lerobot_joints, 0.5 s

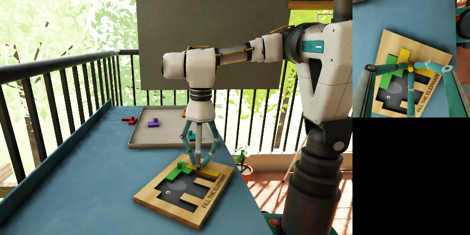R joints 88 10 -85 98 -100 95 124, 428 113 37, -1 -1 -100, -80 60 1, 18, tips 0 -16 199, 13 7 199, -13 7 199. Torso joints 231. Base. Camera 465 691 386, 5 -94 -33, -100 -5 0
{"j1.pos": 88.2, "j2.pos": 10.5, "j3.pos": -85.4, "j4.pos": 98.4, "j5.pos": -99.6, "j6.pos": 94.5, "j7.pos": 124.2, "grip.pos": 10, "thumb_x.pos": 0.0, "thumb_y.pos": -16.4, "thumb_z.pos": 198.6, "index_x.pos": 13.1, "index_y.pos": 7.1, "index_z.pos": 199.2, "middle_x.pos": -13.4, "middle_y.pos": 7.2, "middle_z.pos": 199.3, "t1.pos": 231.0, "forward.pos": 0.0, "left.pos": 0.0, "turn_left.pos": 0.0}

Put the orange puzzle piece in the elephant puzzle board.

{"j1.pos": 91.5, "j2.pos": 22.2, "j3.pos": -81.1, "j4.pos": 107.3, "j5.pos": -94.3, "j6.pos": 98.2, "j7.pos": 120.8, "grip.pos": 14, "thumb_x.pos": 0.0, "thumb_y.pos": -18.5, "thumb_z.pos": 199.6, "index_x.pos": 15.4, "index_y.pos": 9.0, "index_z.pos": 199.2, "middle_x.pos": -15.7, "middle_y.pos": 9.1, "middle_z.pos": 199.3, "t1.pos": 231.1, "forward.pos": 0.0, "left.pos": 0.0, "turn_left.pos": 0.0}
